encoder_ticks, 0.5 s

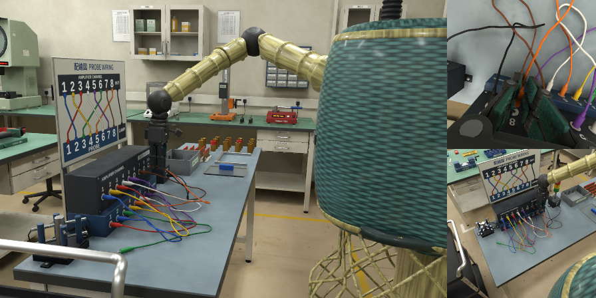R joints 118 41 43 105 -76 -58 50, 747 -243 136, 4 1 -100, -3 100 1, 11. Torso joints 687. Base. Camera 256 945 492, 19 -95 -22, -98 -21 3
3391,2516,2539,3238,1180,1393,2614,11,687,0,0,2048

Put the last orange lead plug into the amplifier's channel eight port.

3381,2508,2538,3224,1176,1402,2611,0,687,0,0,2048
